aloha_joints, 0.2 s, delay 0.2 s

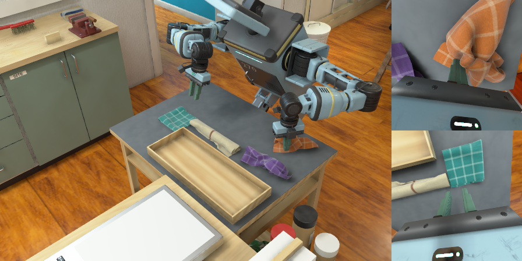R joints 140 6 -86 82 92 -100 75, 537 17 982, 20 -9 -97, 0 -100 9, 26. L joints 131 84 -93 118 -87 95 -86, 414 433 865, 0 0 -100, -86 51 1, 0. Torso joints 307. Base. Camera 1408 1125 1890, -48 -62 -62, -76 65 -6
[2.292, 1.464, -1.615, 2.061, -1.516, 1.650, -1.504, 0.00, 2.436, 0.099, -1.501, 1.422, 1.611, -1.743, 1.308, 0.24, 0.307, 0.000, 0.000, 0.000]

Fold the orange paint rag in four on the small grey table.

[2.300, 1.453, -1.603, 2.055, -1.505, 1.668, -1.502, 0.05, 2.436, 0.099, -1.501, 1.423, 1.611, -1.742, 1.308, 0.24, 0.307, 0.000, 0.000, 0.000]
